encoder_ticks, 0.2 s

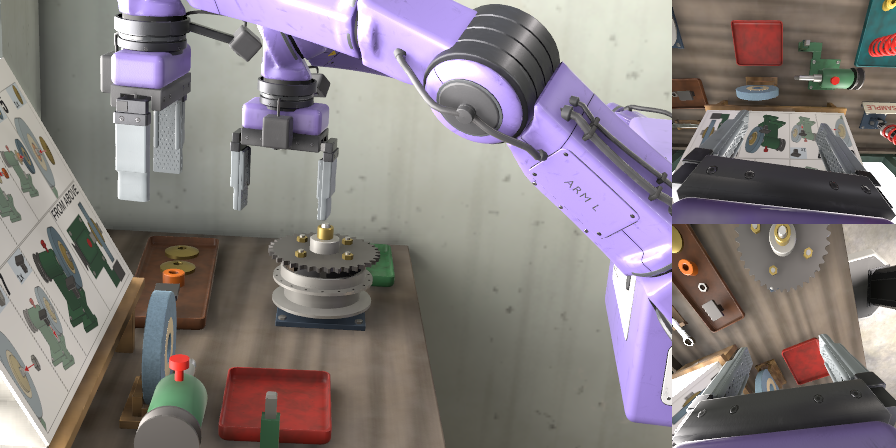R joints 109 24 90 80 -30 -125 15, 532 -76 194, 0 0 -100, -100 6 0, 94. L joints 135 9 36 45 11 -121 59, 609 190 292, 0 0 -100, 0 100 0, 94. Torso joints 608. Camera 279 1200 585, 14 -94 -30, -99 -16 6
3289,2324,3071,2961,1706,624,2215,94,3584,2148,2455,2560,2173,675,2718,94,608

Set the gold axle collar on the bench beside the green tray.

3289,2330,3070,2965,1707,628,2217,94,3582,2145,2455,2555,2175,673,2719,94,608
